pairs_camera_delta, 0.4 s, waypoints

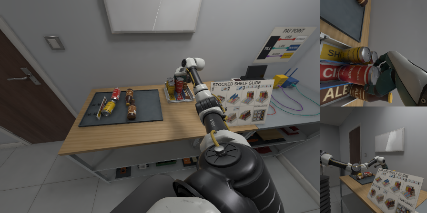R 161 -216 858, 19 28 94, -91 -30 28, 34, tips 17 13 124, 16 79 125, 7 45 63, -10 43 56, -22 42 51. Base. Head -40 43. Camera 602, 2 -71 -70

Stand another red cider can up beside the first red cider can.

position x=+0 y=+2 z=+2 rotation rx=+1.3 ry=+0.4 rz=-0.4 grip=-14 thumb thumb_x=+0 thumb_y=+31 thumb_z=-7 index index_x=+3 index_y=-29 index_z=-7 middle middle_x=+0 middle_y=-1 middle_z=+0 ring ring_x=+0 ring_y=-1 ring_z=+0 little little_x=+1 little_y=+0 little_z=+0 | base forward=+0 left=+0 turn_left=+0.0 | head pan=+0.1 tilt=+0.0
